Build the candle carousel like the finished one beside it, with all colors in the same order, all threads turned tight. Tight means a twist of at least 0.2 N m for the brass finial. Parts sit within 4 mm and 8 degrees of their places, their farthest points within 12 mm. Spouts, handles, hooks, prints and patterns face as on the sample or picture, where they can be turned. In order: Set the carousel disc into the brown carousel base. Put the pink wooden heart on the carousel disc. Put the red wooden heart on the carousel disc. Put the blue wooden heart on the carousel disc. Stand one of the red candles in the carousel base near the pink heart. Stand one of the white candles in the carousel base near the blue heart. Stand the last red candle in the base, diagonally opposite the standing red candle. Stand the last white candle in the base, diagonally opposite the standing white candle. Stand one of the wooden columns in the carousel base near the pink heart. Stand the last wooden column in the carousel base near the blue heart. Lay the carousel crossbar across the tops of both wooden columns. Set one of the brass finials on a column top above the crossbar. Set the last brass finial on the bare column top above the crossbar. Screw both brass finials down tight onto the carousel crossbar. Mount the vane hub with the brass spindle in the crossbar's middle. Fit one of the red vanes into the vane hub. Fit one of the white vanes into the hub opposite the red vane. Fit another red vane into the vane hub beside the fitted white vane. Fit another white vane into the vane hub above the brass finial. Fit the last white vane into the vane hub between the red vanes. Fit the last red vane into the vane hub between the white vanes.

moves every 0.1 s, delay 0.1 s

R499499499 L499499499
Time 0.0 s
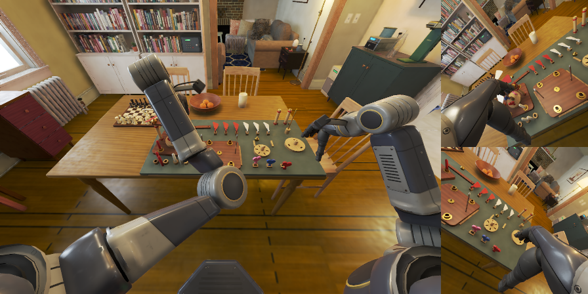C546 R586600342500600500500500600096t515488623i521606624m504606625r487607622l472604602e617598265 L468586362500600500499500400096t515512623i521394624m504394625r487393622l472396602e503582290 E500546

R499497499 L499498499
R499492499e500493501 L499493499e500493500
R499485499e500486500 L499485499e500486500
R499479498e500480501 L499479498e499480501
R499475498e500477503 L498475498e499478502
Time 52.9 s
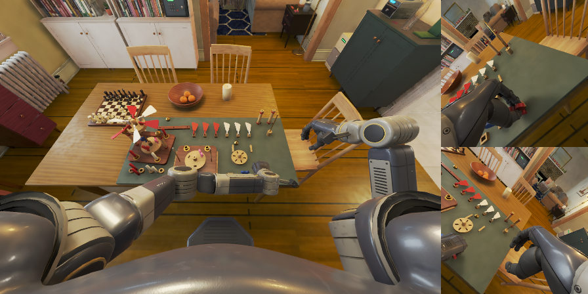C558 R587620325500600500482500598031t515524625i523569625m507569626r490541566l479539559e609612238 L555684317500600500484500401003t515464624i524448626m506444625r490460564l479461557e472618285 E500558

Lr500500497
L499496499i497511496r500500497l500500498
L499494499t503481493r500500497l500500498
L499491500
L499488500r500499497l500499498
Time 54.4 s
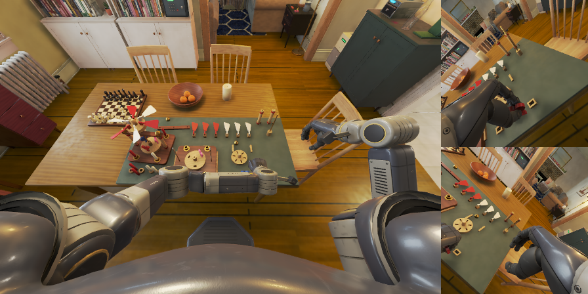C558 R587620325500600500482500598031t515524625i523569625m507569626r490541566l479539559e609612238 L546671314501600501489501401003t515464624i524448626m507445625r490457556l478458551e465619286 E500558

L447494485501494499500e455518476
L448495488501495499500e457517470
L451495490500495500500e461515465
L453495495500495500500e463507472
L454495500501495500500e462500482
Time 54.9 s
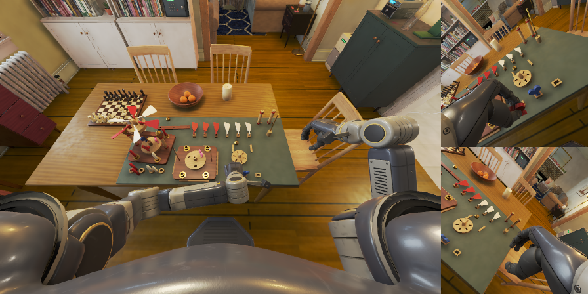C558 R587620325500600500482500598031t515524625i523569625m507569626r490541566l479539559e609612238 L520668309504600502500502400003t515464624i524448626m507445625r490457556l478458551e442629272 E500558

L452495506501495499500e459493491
L449495512501494499500e456486498
L447495517500494500500
L449495522500494500500
L452496526500495499500
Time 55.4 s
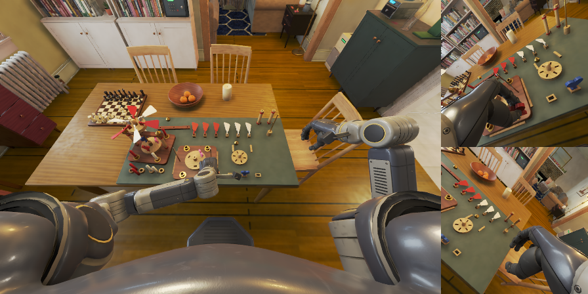C558 R588620325500600500482500598031t515524625i523569625m507569626r490541566l479539559e609612238 L493665315505600504510503401003t515464624i524448626m507445625r490457556l478458551e419624267 E500558

L454496527500495499500
L458498526500494500500
L465503522501494500500
L475508516501494499500
L485511508501495499500e496498496
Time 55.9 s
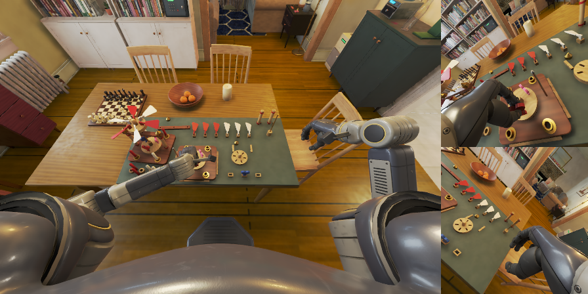C558 R588620325500600500482500598031t515524625i523569625m507569626r490541566l479539559e610612238 L472665329506600505521504402003t515464624i524448626m507445625r490457556l478458551e404615263 E500558

L493511503501496499500
hold
L499501499
hold
hold
L498503502496500495500
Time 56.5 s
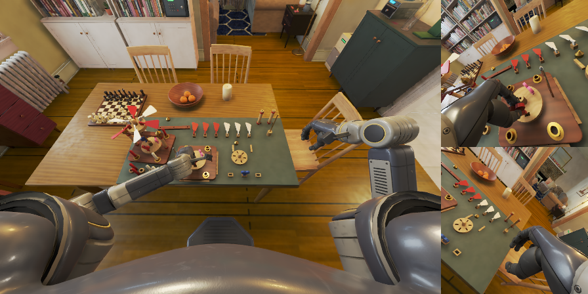C558 R588620325500600500482500598031t515524625i523569625m507569626r490541566l479539559e609612238 L469669331507600506525504403003t515464624i524448626m507445625r490457556l478458551e403615262 E500558

L495505504492501490500
L494506504491501488500
L494506504491501488500
L494506504490501488500
L495505504491501489500
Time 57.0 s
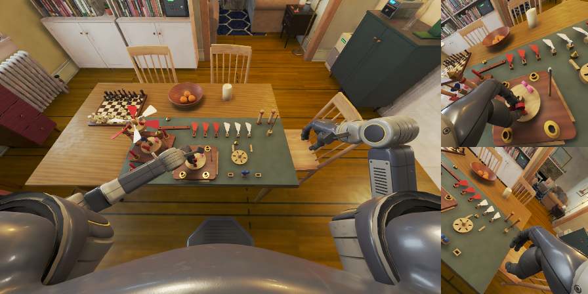C558 R588620325500600500482500598031t515524625i523569625m507569626r490541566l479539559e610612238 L468672332523597493524488404003t515464624i524448626m507445625r490457556l478458551e400612261 E500558

L497504502495500493500
L498504500
L498503499500504500500
L496501499501507500500
L497499499504505500500
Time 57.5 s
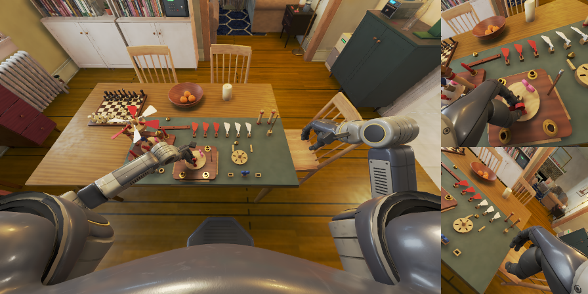C558 R588620325500600500482500598031t515524625i523569625m507569626r490541566l479539559e609612238 L466674333533593484519477405003t515464624i524448626m507445625r490457556l478458551e397610261 E500558

L498500497508503501500
L499500494512502503500e500507480
L502500491514501506500
L506500491514500510500
L508501493511499513500
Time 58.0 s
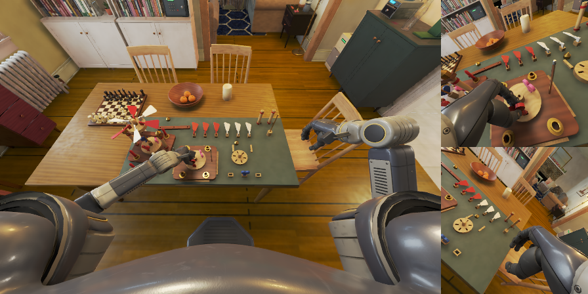C558 R588620325500600500482500598031t515524625i523569625m507569626r490541566l479539559e610612238 L466674332527596498513494401003t515464624i524448626m507445625r490457556l478458551e397612253 E500558

L509502496505497513500
L508503499500495510500t505481493m498507497
L504503500499496506500
hold
hold
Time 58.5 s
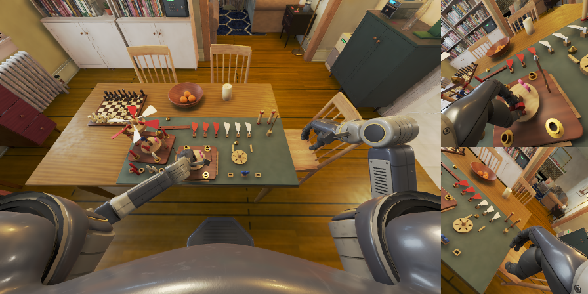C558 R588620325500600500482500598031t515524625i523569625m507569626r490541566l479539559e609612238 L468675331508599507519506402003t515464624i524448626m506445625r490457556l478458551e406621252 E500558

hold
L500502498500498501500t505478491i496514494m500508497
L502504497501496503500t506469485i495518491m500513494
L501506496503496503500t506468484i495519490
L500508495504498501500i495519491m499514493
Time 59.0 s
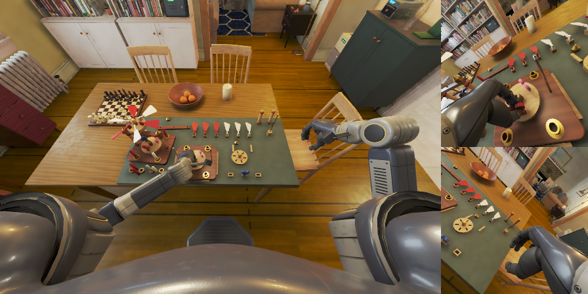C558 R588620325500600500482500598031t515524625i523569625m507569626r490541566l479539559e610612238 L469675331506599509521507403002t515464624i523448626m506445625r490457556l478458551e409622252 E500558

L500508496
L499508497
L499507498
hold
hold
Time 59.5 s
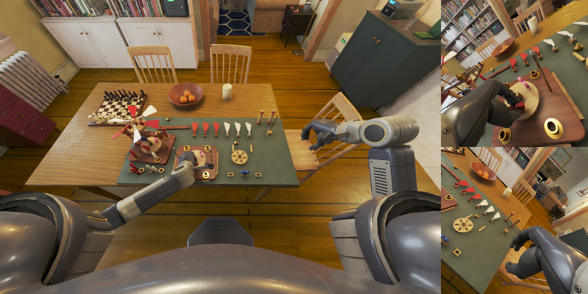C558 R588620325500600500482500598031t515524625i523569625m507569626r490541566l479539559e610612238 L469677330504599513523512403002t516463624i525448626m508445625r490457556l478458551e409623251 E500558

L498500502494505500500
L496496504490508500500
L498496503492506499500
hold
hold
